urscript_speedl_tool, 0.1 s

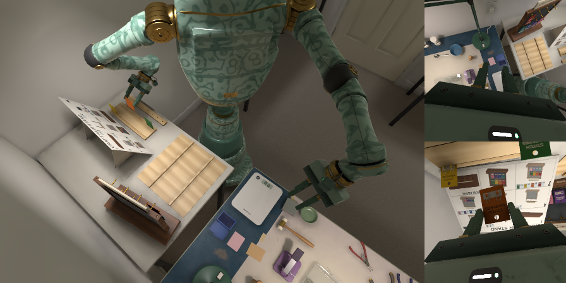R -416 981 810, -55 57 -61, 78 10 -62, 55. L 232 673 204, -55 81 -21, -35 0 94, 30. Base. Camera 1156, 0 87 50, 100 0 0

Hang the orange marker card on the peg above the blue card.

speedl(in_tool([-0.108, 0.205, 0.063, 0.04, -0.05, -0.36]), a=5) # right
rq_move(133) # right
speedl(in_tool([0.000, 0.000, 0.000, 0.00, 0.00, 0.00]), a=5) # left
rq_move(186) # left
set_base([0.000, 0.000, 0.00])
